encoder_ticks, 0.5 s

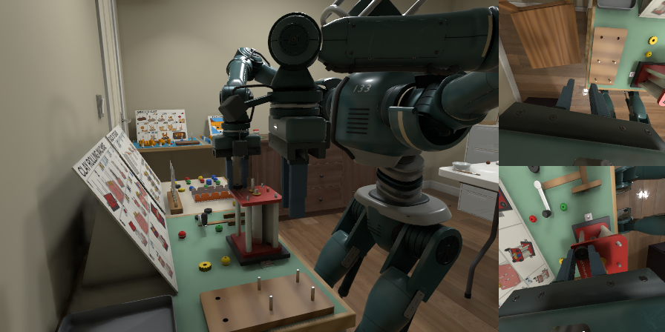R joints 117 6 -118 90 -61 68 162, 438 16 160, 0 0 -100, -100 1 0, 24. L joints 126 63 -120 96 -74 91 19, 454 371 227, 0 0 -100, -17 -99 0, 29. Torso joints 365. Base. Camera 633 746 372, -29 -93 -22, -95 30 -1
3376,2119,707,3070,1354,2825,3892,24,3478,2766,685,3136,1204,3088,2264,29,365,0,0,2048

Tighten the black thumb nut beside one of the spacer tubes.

3377,2121,707,3070,1355,2826,3895,39,3478,2766,685,3135,1204,3088,2264,29,365,0,0,2048
